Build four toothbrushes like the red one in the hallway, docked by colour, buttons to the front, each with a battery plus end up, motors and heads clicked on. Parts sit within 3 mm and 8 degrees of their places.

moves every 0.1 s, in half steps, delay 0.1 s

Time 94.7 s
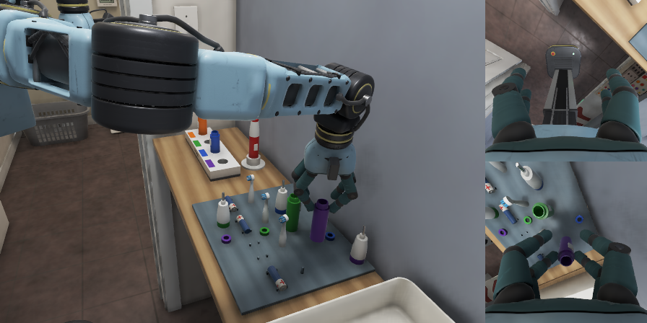C529 R534589381499599516600501502039t519473631i519528631m481520630r481480630e475523325 L411555442500600500583500444112t519566631i519434631m481434631r481566631e357511495

R433418555495412508500
R433428565497412510500
R432442573499410510500
R431452579499410510500
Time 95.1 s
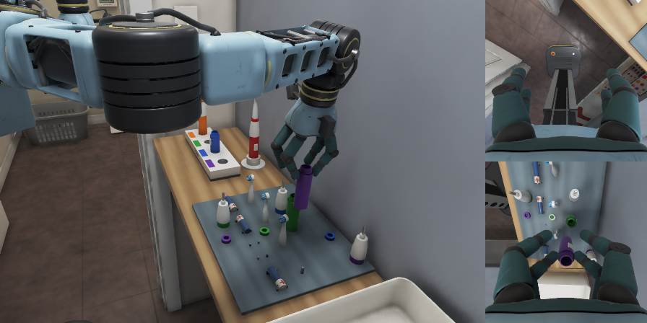C529 R524578390489599511588505548039t519473631i519528631m481520630r481480630e478523328 L411555442500600500583500444112t519566631i519434631m481434631r481566631e357511495

R431464587501410508500
R432472591501410508500
R434482597503410508500
R434490599504412506500
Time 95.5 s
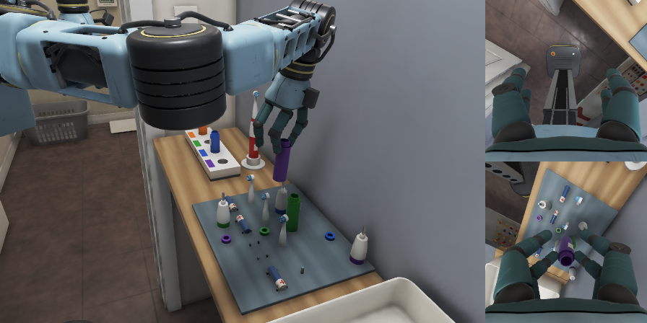C529 R513573403481598503554508584039t519473631i519528631m481520630r481480630e483525337 L411555442500600500583500444112t519566631i519434631m481434631r481566631e357511495

R435498603505412506500
R435506605508412505500e535512587
R435514605508412505500e533510593
R435518607508412503500
